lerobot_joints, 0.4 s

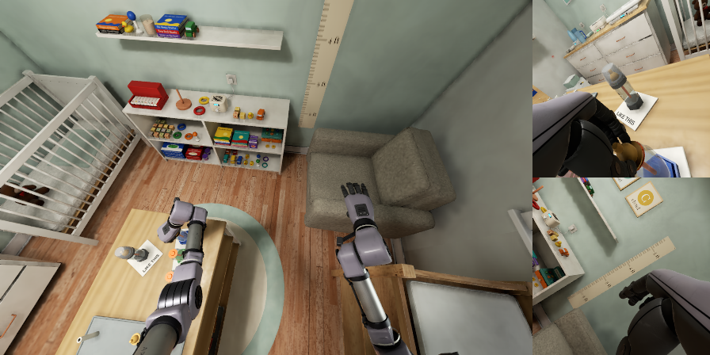R joints -25 12 128 -25 -43 16, 408 -369 1163, 42 -38 -82, 89 2 45, 96, tips 15 -12 123, 26 105 124, 5 106 125, -16 106 122, -40 102 103. L joints 25 0 46 -37 -86 119, 484 381 939, 1 4 -100, 36 -93 -3, 19, tips 15 -29 124, 22 -63 125, 5 -62 125, -12 -43 56, -28 -40 51. Torso joints 784. Base. Camera 224 -13 1800, 48 -9 -87, -19 -98 0
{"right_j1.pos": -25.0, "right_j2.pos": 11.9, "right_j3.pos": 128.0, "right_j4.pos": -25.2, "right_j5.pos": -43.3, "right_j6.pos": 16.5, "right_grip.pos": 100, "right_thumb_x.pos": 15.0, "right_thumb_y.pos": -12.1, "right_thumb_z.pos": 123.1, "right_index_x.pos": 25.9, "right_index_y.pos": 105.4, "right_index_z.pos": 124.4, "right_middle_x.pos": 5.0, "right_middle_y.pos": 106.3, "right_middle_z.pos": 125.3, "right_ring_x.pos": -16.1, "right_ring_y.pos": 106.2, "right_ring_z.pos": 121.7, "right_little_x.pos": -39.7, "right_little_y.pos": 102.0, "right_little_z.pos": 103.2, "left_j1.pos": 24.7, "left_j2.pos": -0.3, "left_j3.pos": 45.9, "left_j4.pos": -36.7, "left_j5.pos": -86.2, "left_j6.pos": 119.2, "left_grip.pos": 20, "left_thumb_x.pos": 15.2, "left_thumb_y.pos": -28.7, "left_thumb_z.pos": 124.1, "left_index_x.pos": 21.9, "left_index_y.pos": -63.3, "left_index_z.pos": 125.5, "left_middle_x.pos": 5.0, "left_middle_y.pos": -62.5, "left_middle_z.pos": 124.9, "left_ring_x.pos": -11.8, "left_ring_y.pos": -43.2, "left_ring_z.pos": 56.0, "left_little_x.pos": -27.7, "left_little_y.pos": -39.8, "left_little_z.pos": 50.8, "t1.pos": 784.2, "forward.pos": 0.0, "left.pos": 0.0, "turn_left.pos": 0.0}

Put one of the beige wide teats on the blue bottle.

{"right_j1.pos": -25.0, "right_j2.pos": 11.9, "right_j3.pos": 128.0, "right_j4.pos": -25.2, "right_j5.pos": -43.3, "right_j6.pos": 16.5, "right_grip.pos": 100, "right_thumb_x.pos": 15.0, "right_thumb_y.pos": -12.0, "right_thumb_z.pos": 123.1, "right_index_x.pos": 25.9, "right_index_y.pos": 105.4, "right_index_z.pos": 124.4, "right_middle_x.pos": 5.0, "right_middle_y.pos": 106.3, "right_middle_z.pos": 125.3, "right_ring_x.pos": -16.1, "right_ring_y.pos": 106.2, "right_ring_z.pos": 121.8, "right_little_x.pos": -39.7, "right_little_y.pos": 102.0, "right_little_z.pos": 103.2, "left_j1.pos": 24.9, "left_j2.pos": -0.3, "left_j3.pos": 45.1, "left_j4.pos": -36.7, "left_j5.pos": -85.7, "left_j6.pos": 119.6, "left_grip.pos": 5, "left_thumb_x.pos": 16.2, "left_thumb_y.pos": -40.7, "left_thumb_z.pos": 121.4, "left_index_x.pos": 20.9, "left_index_y.pos": -55.3, "left_index_z.pos": 123.5, "left_middle_x.pos": 5.0, "left_middle_y.pos": -58.0, "left_middle_z.pos": 123.4, "left_ring_x.pos": -11.6, "left_ring_y.pos": -42.4, "left_ring_z.pos": 55.7, "left_little_x.pos": -27.5, "left_little_y.pos": -39.9, "left_little_z.pos": 50.7, "t1.pos": 784.2, "forward.pos": 0.0, "left.pos": 0.1, "turn_left.pos": 0.0}
